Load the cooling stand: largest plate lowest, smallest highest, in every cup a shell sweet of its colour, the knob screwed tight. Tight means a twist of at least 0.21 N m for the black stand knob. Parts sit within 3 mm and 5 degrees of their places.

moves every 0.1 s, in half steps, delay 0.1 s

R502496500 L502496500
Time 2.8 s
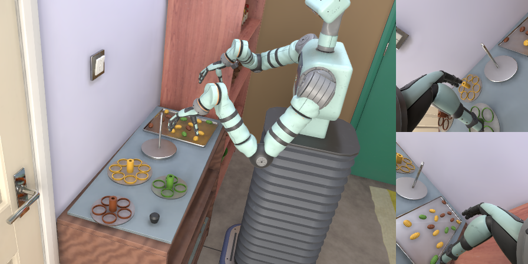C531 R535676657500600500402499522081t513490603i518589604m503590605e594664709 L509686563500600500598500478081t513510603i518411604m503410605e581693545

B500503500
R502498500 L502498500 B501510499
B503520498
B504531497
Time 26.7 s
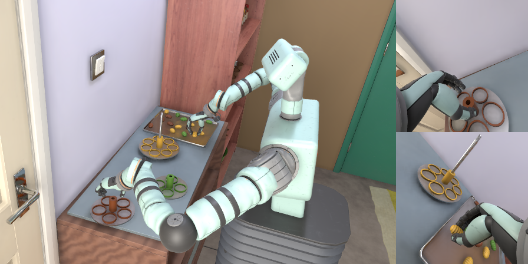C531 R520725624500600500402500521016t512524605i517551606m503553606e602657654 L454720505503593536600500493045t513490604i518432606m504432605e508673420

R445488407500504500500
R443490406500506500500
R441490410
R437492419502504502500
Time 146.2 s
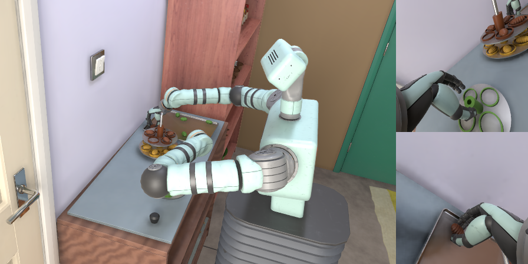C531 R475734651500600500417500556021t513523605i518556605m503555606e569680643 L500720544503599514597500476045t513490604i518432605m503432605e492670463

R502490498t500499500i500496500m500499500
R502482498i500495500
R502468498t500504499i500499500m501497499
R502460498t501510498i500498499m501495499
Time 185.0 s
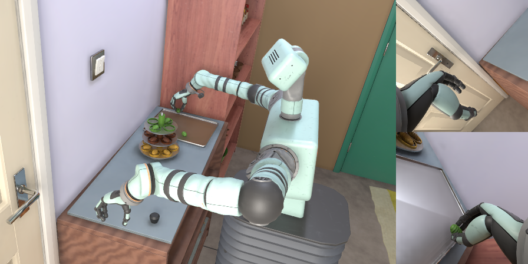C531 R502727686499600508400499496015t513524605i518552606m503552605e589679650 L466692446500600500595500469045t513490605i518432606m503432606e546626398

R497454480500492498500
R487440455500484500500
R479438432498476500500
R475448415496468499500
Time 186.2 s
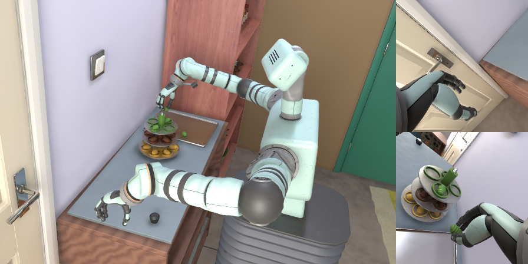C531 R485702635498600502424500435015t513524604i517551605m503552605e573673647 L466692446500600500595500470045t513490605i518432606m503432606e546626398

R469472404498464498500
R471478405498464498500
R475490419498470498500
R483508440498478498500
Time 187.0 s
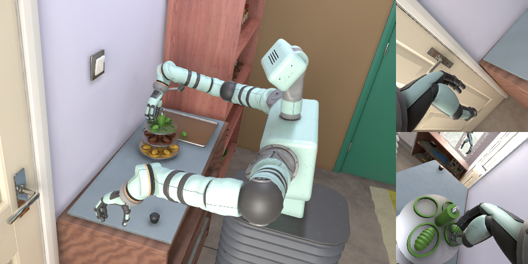C531 R477702610500600500449500414015t513524604i517551605m503552605e557675638 L466692446500600500595500469045t513490605i518432606m503432606e546626398

R502498500
hold
hold
hold
hold
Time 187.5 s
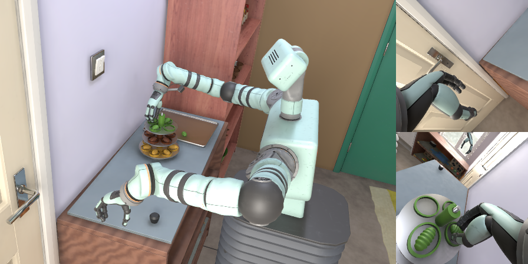C531 R477702610500600500449500414015t513524604i517551605m503552605e557675638 L466692446500600500595500470045t513490605i518432606m503432606e546626398

R505498503
hold
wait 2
Rt500504499i500498499
Rt500501500i500499500m500499500
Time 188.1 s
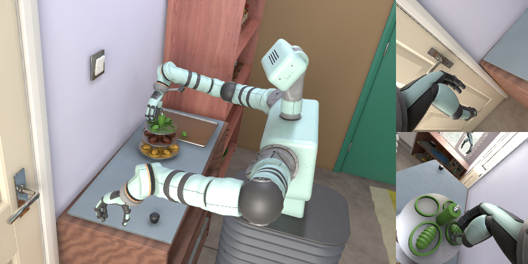C531 R477703610500600500449500414015t513524604i517552605m503552605e557675638 L466692446500600500595500469045t513490605i518432606m503432606e546626398

Rt500499500i500501500m500501500
Rt500498500i500502500m500502500
Rt500498500i500502500m500503500
hold
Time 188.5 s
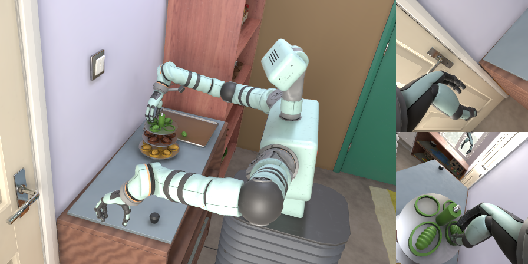C531 R477703610500600500449500414018t512522605i517553605m503553605e557675638 L466692446500600500595500469045t513490605i518432606m503432606e546626398

Rt501500500i500502500m500502500
Rt500501500
R504494499m500501500
R504490499
R502482502
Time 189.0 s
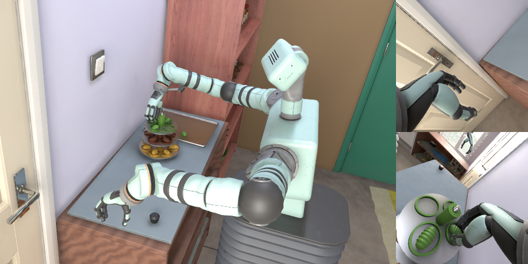C531 R477702610500600500449500414021t513522605i517555605m503555605e557675638 L466692446500600500595500469045t513490605i518432606m503432606e546626398

R502474502
R502472500
R502472500
R502478502
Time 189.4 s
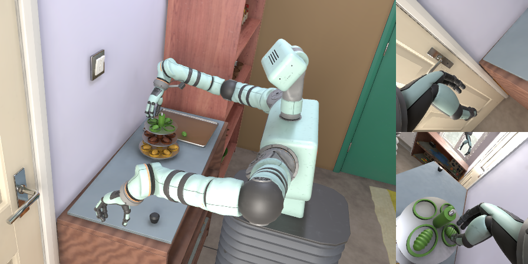C531 R477698610500600500449500414021t513522605i517555605m503556605e556673638 L466692446500600500595500469045t513490605i518432606m503432606e546626398

hold
hold
hold
R506510499t500503500i500499500m500499500
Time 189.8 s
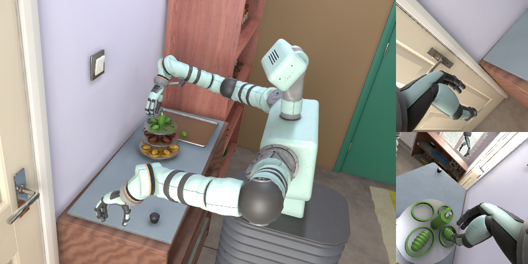C531 R477696610500600500449500414021t513522605i517555605m503556605e556671638 L466692446500600500595500469045t513490605i518432606m503432606e546626398

R506522499t500505499i500497499m500498499
R504526499t500502500i500499500m500499500
R504522499t500504499i500497500m500498500
R504514501t500501500i500500501
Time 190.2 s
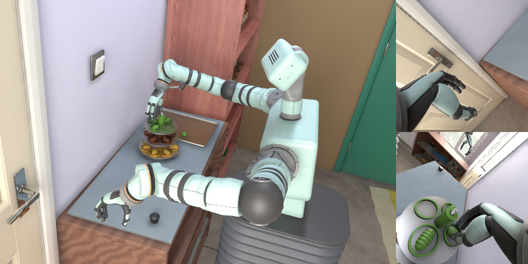C531 R477701610500600500449500414016t513526604i517554605m503554605e557674638 L466692446500600500595500469045t513490605i518432606m503432606e546626398

R502506502t500502500i500499500m500499500
R502502500t500503499i500498499m500499499
Rt500499500i500499500m500499500
R500498500
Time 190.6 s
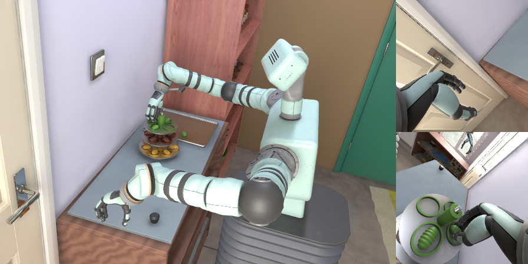C531 R478702610500600500449500414013t513527604i517552605m503553605e558675638 L466692446500600500595500469045t513490605i518432606m503432606e546626398

R498498502t500498501
hold
Ri501500500
hold
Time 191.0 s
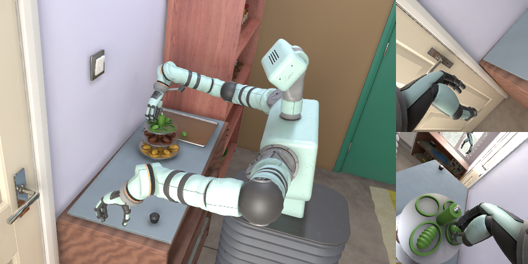C531 R477702610500600500449500414014t513526605i518552605m503552605e557675638 L466692446500600500595500469045t513490605i518432606m503432606e546626398

hold
Rt500497500i500503500m500503500
hold
Rt500496500
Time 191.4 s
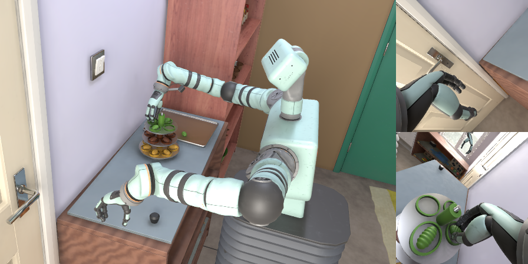C531 R477702610500600500449500414018t513524605i518554605m503554605e557675638 L466692446500600500595500469045t513490605i518432606m503432606e546626398

hold
R502494500
R502490500
R502482500t500501500
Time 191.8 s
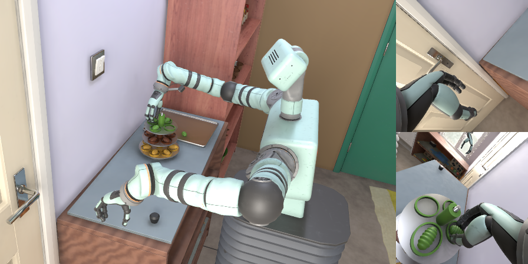C531 R477702610500600500449500414021t513522605i518555605m503555605e557675638 L466692446500600500595500469045t513490605i518432606m503432606e546626398

R504474499t500502500
R504470501
R502472502
R502480502
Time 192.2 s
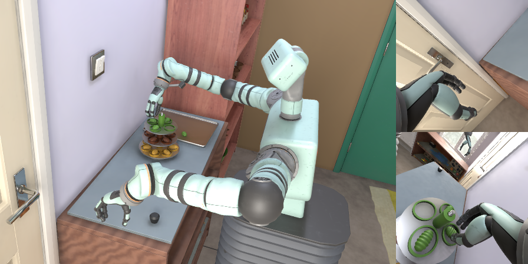C531 R477697610500600500449500414019t513523605i518555605m503555605e557672638 L466692446500600500595500469045t513490605i518432606m503432606e546626398

R502490500
hold
hold
hold
R511496519500506500500t500495500i500505500m500505500
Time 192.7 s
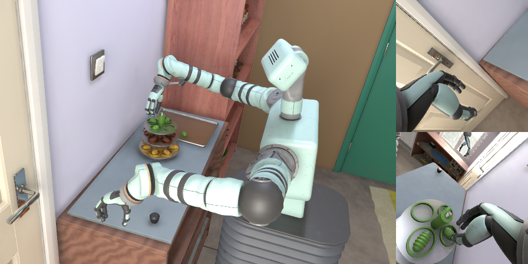C531 R477696610500600500449500414019t513524605i518555605m503555605e556671638 L466692446500600500595500469045t513490605i518432606m503432606e546626398

R520498539500516500500t500491500i500508500m500508500
R531500554500526500500t500492500m500508500
R538504563500530500500
R545512566500534500500
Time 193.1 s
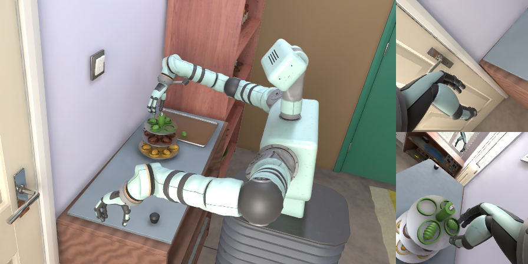C531 R480696617500600500439500421032t513517605i518562606m503562605e563671643 L465692446500600500595500469045t513490605i518432606m503432606e546626398

R552520563500536500500
R559530556500536500500
R566540546500534500500
R571550540500534500500
